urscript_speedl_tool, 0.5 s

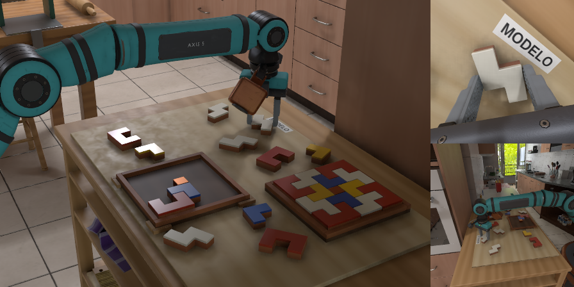R 114 671 1389, 0 100 0, 98 0 -20, 53. Camera 704, 0 47 88, 100 0 0

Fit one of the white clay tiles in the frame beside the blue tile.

speedl(in_tool([-0.005, 0.000, -0.036, 0.00, 0.00, 0.01]), a=5)
rq_move(156)
